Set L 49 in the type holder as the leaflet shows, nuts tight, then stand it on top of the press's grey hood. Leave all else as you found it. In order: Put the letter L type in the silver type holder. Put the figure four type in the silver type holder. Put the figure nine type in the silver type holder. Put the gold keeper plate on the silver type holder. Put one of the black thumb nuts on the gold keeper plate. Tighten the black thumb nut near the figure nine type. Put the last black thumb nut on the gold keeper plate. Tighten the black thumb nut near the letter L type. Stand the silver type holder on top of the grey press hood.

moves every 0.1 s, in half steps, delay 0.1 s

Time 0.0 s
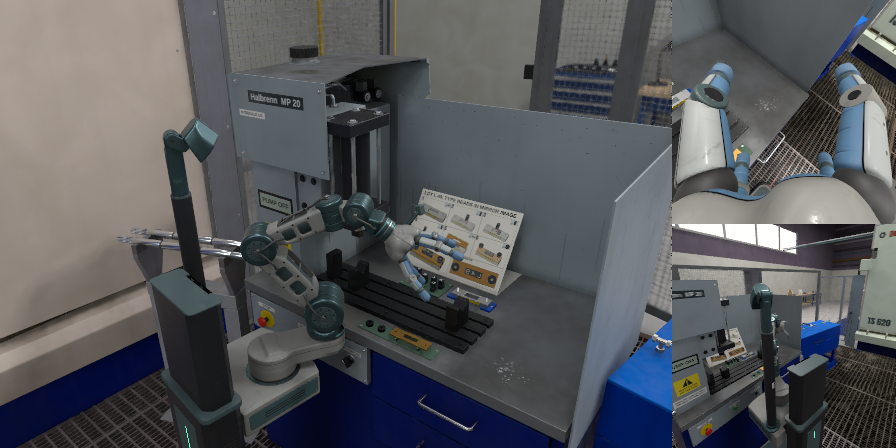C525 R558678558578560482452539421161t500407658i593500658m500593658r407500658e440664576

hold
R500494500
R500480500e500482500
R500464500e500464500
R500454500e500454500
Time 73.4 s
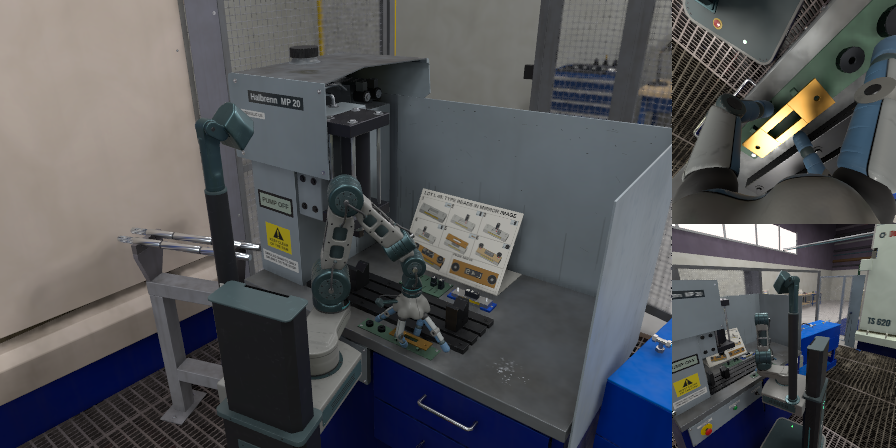C525 R546757592500600500565500576038t500472658i624500638m500528658r376500638e499637590

Rt500504498i499500501m500493497r501500501
Rt500510493i494500505m500482490r504500503
Rt500518489i493500506m500472483r506500505
Ri493500506m500472484r507500505
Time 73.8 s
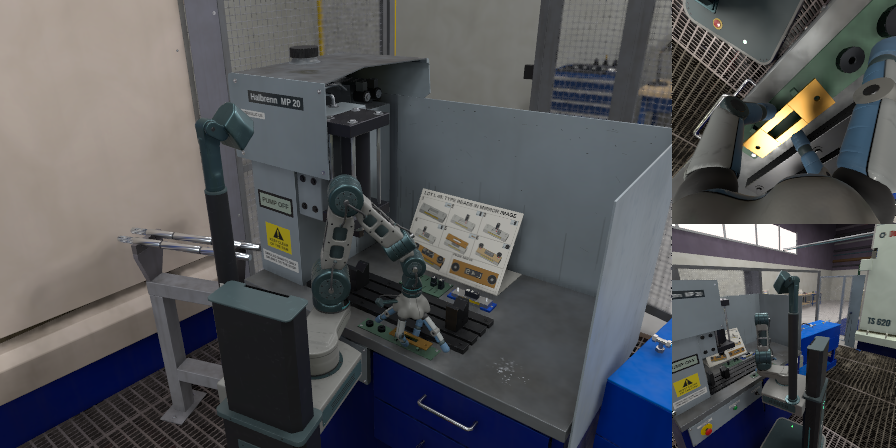C525 R546757592500600500565500576034t500474656i620500642m500527657r379500641e499637590

R500494500t500519491i493500505m500472484r507500505
R500480500i493500505r507500505
R501460501i493500505r506500504e462498506
R507436507i493500505r505500504e452498508
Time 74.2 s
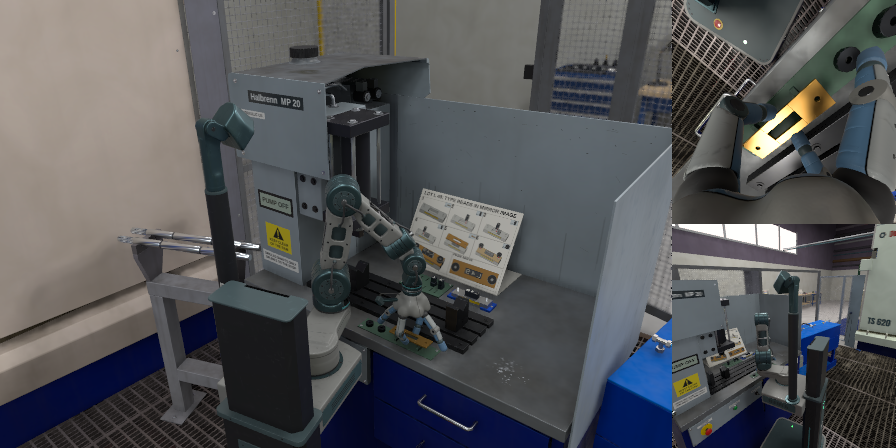C525 R546753592500600500565500576034t500474656i612500648m500526657r387500646e495637591

R516418515t500518492i493500505r505500503e455496505
R535414530i493500504r505500503
R553418546r506500504
R566432561
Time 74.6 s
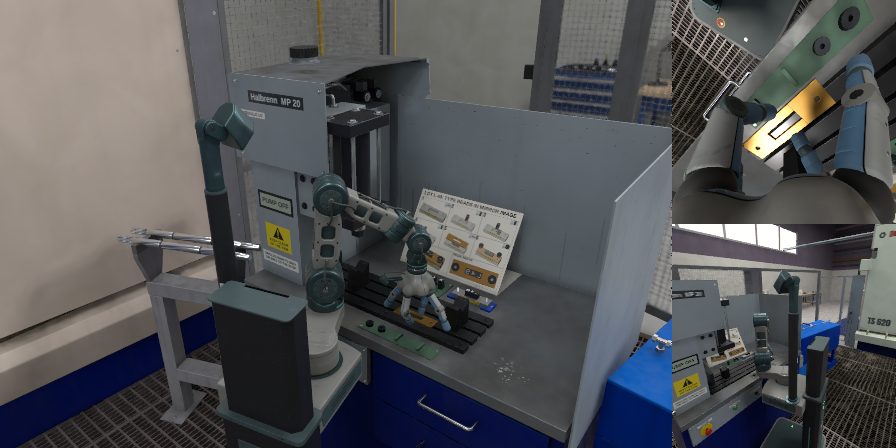C525 R553735598500600500566500576034t500474656i603500653m500526657r393500650e490636592

R574448568i497500502r504500503
R581464571i496500502r506500503
R584474574i497500501r506500503
R583482576
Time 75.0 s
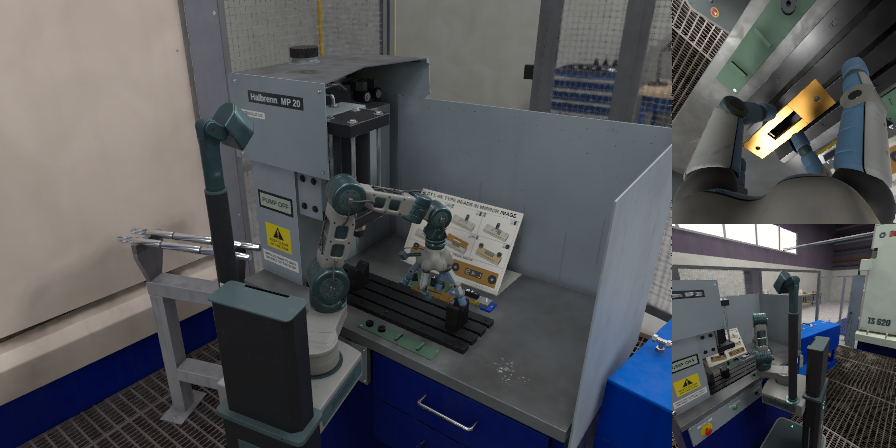C525 R570727613499600499566501575034t500474656i600500655m500526657r400500654e504639596

R584486577i498500501r503500502
R584494577
R585502576
R585512576
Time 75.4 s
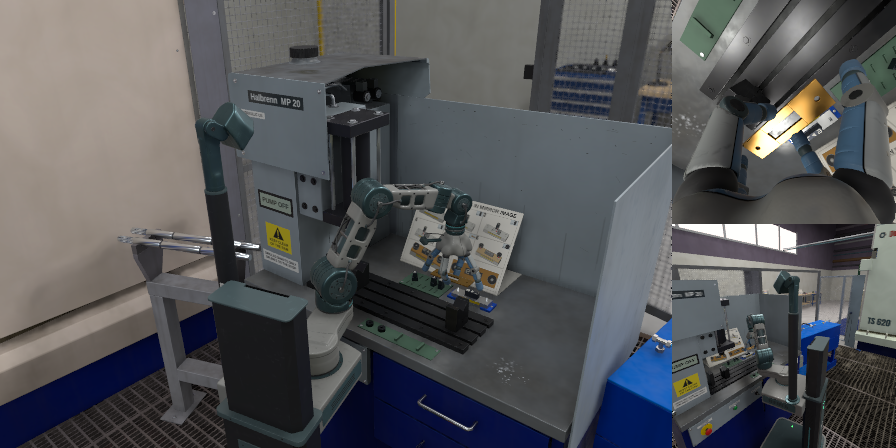C525 R587725630499600499566502575034t500474656i598500656m500526657r402500656e523647603

R584524574
R575546566
R563566555
R543574536
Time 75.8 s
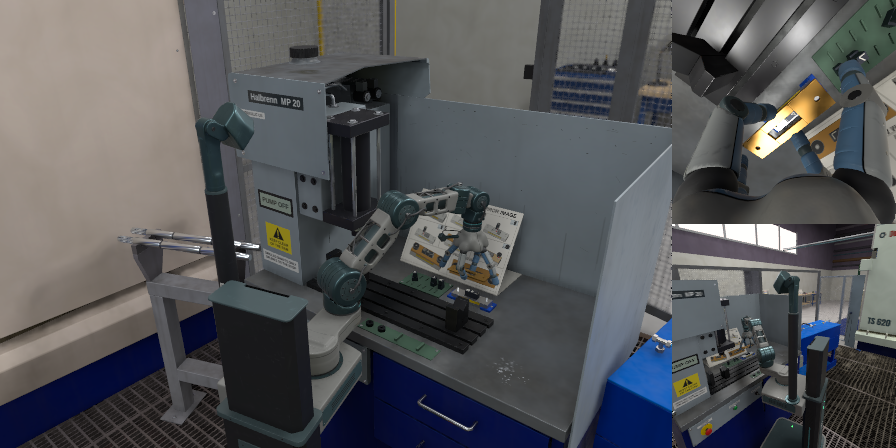C525 R603734645499600499566502575034t500474656i598500656m500526657r402500656e541661611

R523570519
R507554507
R503538500
R501524499
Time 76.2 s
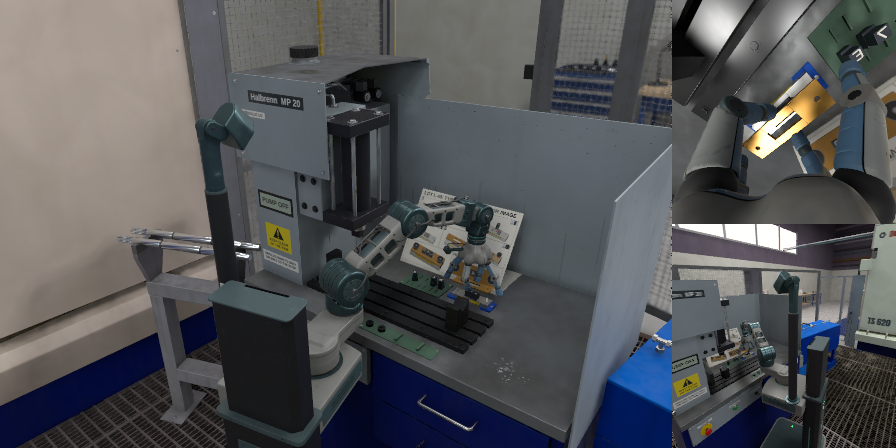C525 R606747647499600499566501576034t500474656i598500656m500526657r402500656e545667613

R500514500e499508504
Re496506504
hold
R500500497
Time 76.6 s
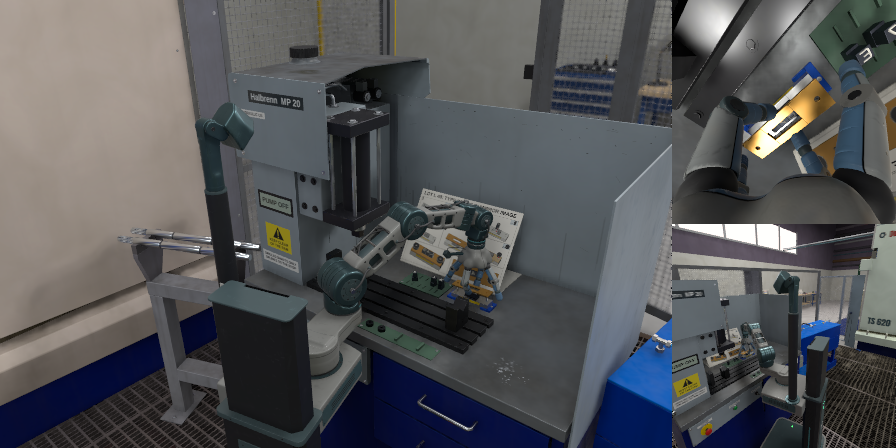C525 R606748647500600500565500576034t500474656i598500656m500526657r402500656e544668613

hold
hold
hold
R500500500
R500504500
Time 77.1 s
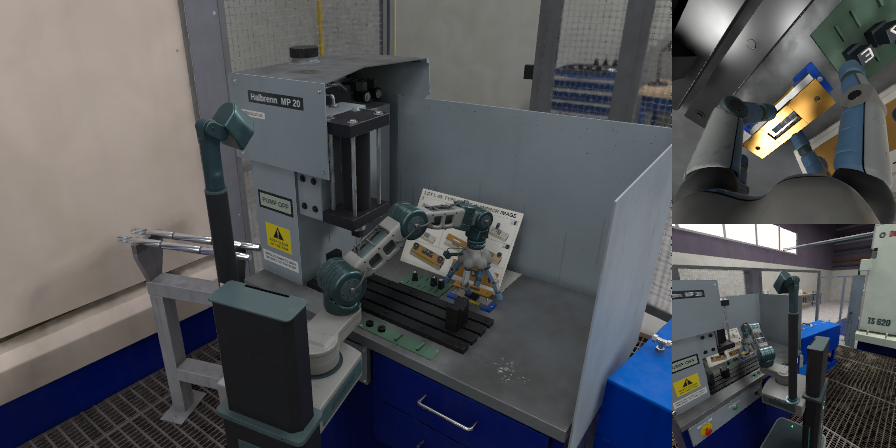C525 R606749647500600500565500576034t500474656i598500656m500526657r402500656e544668613

R500508500
R500510500
R499510499
R499510499
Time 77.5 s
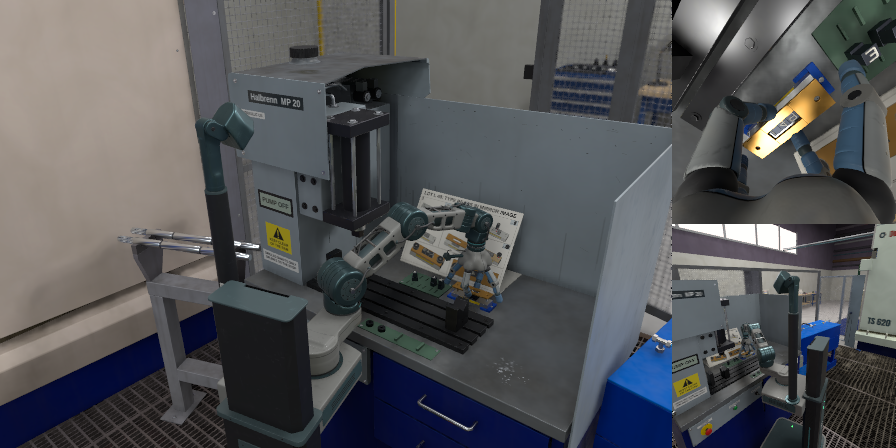C525 R606751647500600500565501576034t500474656i598500656m500526657r402500656e545669614

R500508500
hold
Rm500471484
hold
hold
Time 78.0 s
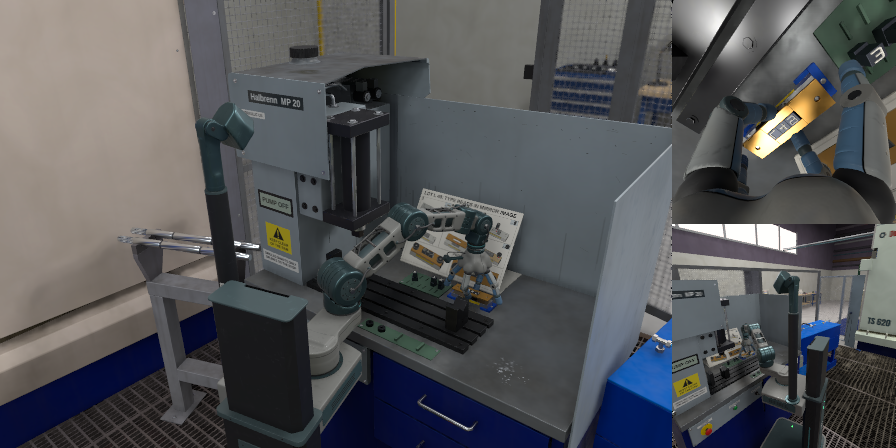C525 R606752647500600500565500576034t500474656i598500656m500526657r402500656e545669614

R500506500
R500512500
R500514500
R500510500
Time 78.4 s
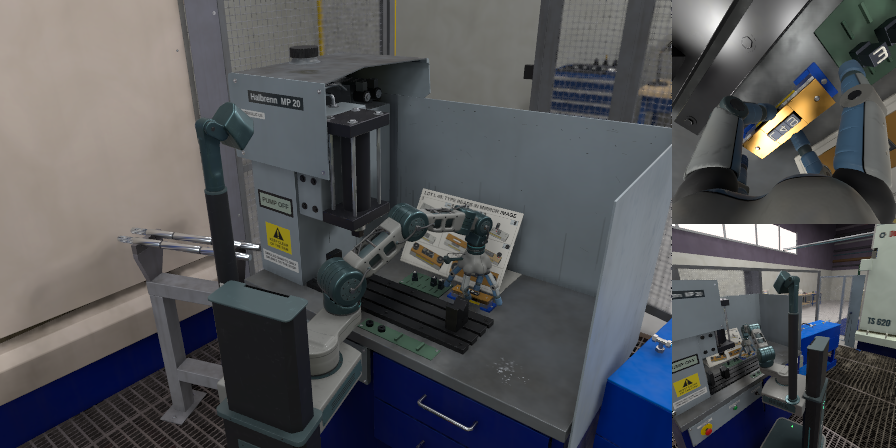C525 R606754647500600500566500576034t500474656i598500656m500526657r402500656e545670614

R500506500
R500504500
hold
hold
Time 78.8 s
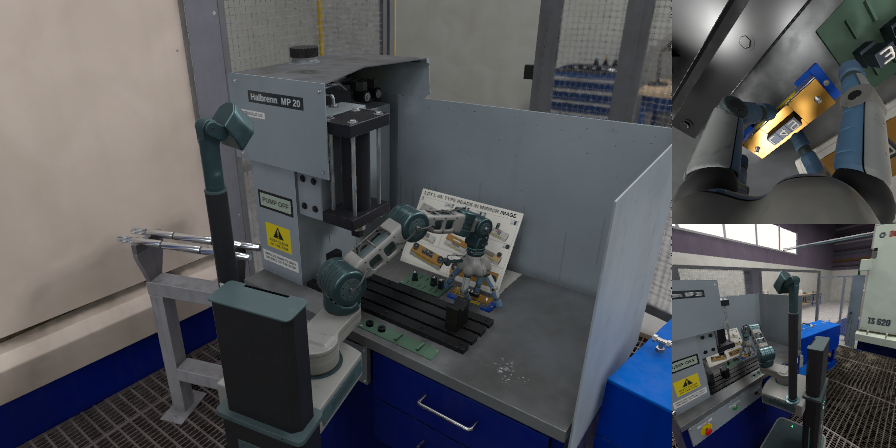C525 R606755647500600500566500576034t500474656i598500656m500526657r402500656e545670614

R500504500t500513495m500478489
Rt500505498m500492497
R500502500t500499500m500501500
R500496500t500497500m500503500
R500482500t500495500m500505500
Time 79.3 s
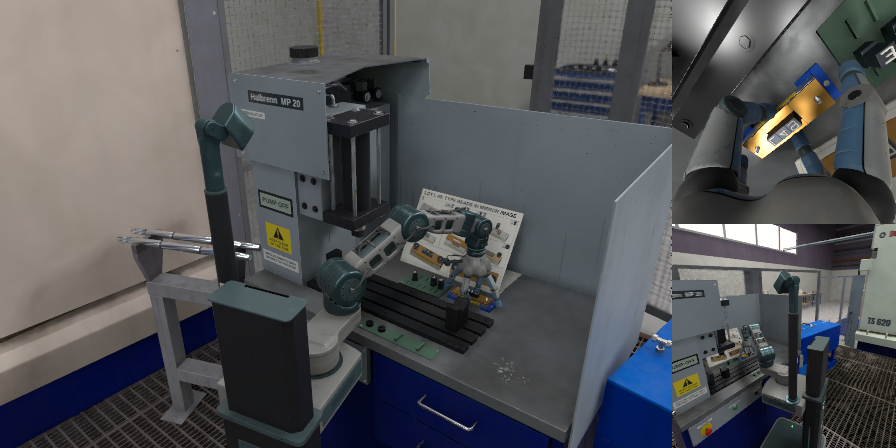C525 R606755647500600500565500576037t500472657i598500656m500528657r402500656e545670614

R497466500t500494500i513500493m500506500r487500493
R488446495i515500491r483500490
R475436488i515500491r484500490
R458452481i512500491r487500490
